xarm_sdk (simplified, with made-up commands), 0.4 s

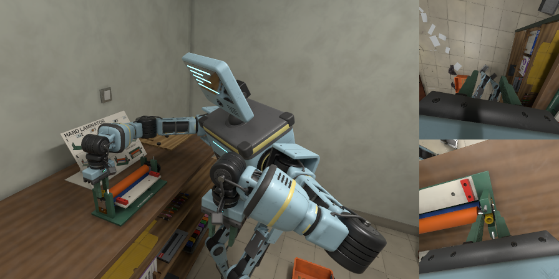R 625 -139 126, 1 -1 -100, 80 60 0, 25. L 380 338 221, 0 0 -100, 51 -86 0, 48. Base. Camera 671 725 719, -47 -78 -41, -87 50 5
right.set_servo_cartesian([624.8, -138.5, 125.9, 179.9, 0.9, 127.1])
right.set_gripper_position(195)
left.set_servo_cartesian([379.7, 337.9, 220.6, 180.0, 0.0, 30.6])
left.set_gripper_position(372)
base.move(0.0, 0.0, 0.0)

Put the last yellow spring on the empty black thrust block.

right.set_servo_cartesian([624.4, -141.9, 158.1, 179.8, 0.9, 127.1])
left.set_servo_cartesian([379.7, 337.8, 220.6, 179.9, 0.0, 30.6])
base.move(-0.1, -0.1, 0.0)
